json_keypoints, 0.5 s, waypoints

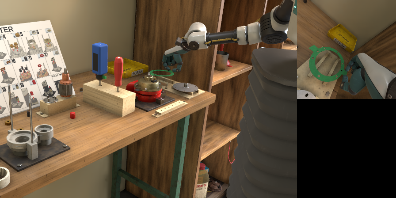R 384 -627 34, -1 0 -100, 83 -56 0, 7, tips 18 28 107, 18 56 109, 6 44 69, -10 41 61, -21 40 56. Base. Camera 351 975 557, 7 -92 -38, -99 -11 7
{"arm": {"points": [384.3, -626.6, 154.1, 372.6, -619.5, 34.1, 394.8, -634.7, 34.1], "thumb": [17.6, 27.8, 106.8], "index": [18.4, 55.9, 108.9], "middle": [6.3, 43.5, 69.2], "ring": [-9.8, 40.9, 61.4], "little": [-21.0, 40.2, 55.7]}, "base": [0.0, 0.0, 0.000]}

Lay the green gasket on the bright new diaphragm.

{"arm": {"points": [318.0, -579.2, 155.3, 309.6, -579.6, 35.0, 330.3, -591.9, 36.0], "thumb": [17.3, 29.3, 105.5], "index": [19.0, 52.0, 107.0], "middle": [6.2, 43.5, 69.0], "ring": [-9.9, 41.1, 61.8], "little": [-20.6, 40.2, 55.7]}}
